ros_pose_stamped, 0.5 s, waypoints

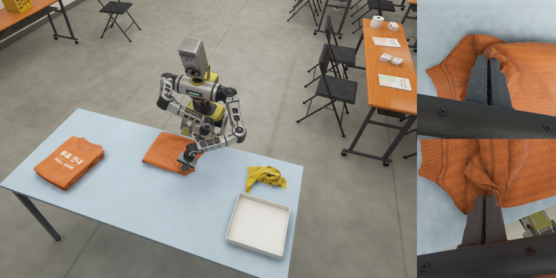R 275 97 41, 2 -31 -95, 4 -95 31, 2. L 509 96 43, 2 -30 -95, 4 -95 30, 2. Base. Camera 1456 628 1430, -64 -25 -72, -37 93 1
right_pose: {position: {x: 0.2752, y: 0.0970, z: 0.0412}, orientation: {x: 0.988, y: 0.023, z: 0.004, w: 0.156}}
right_gripper: {position: 0.0017}
left_pose: {position: {x: 0.5088, y: 0.0963, z: 0.0427}, orientation: {x: 0.988, y: 0.023, z: 0.005, w: 0.154}}
left_gripper: {position: 0.0021}
base: {forward: 0.0000, left: 0.0000, turn_left: 0.000}

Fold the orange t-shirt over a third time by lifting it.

right_pose: {position: {x: 0.2751, y: 0.0979, z: 0.0389}, orientation: {x: 0.988, y: 0.024, z: 0.005, w: 0.151}}
right_gripper: {position: 0.0123}
left_pose: {position: {x: 0.5089, y: 0.0971, z: 0.0401}, orientation: {x: 0.988, y: 0.023, z: 0.005, w: 0.151}}
left_gripper: {position: 0.0171}
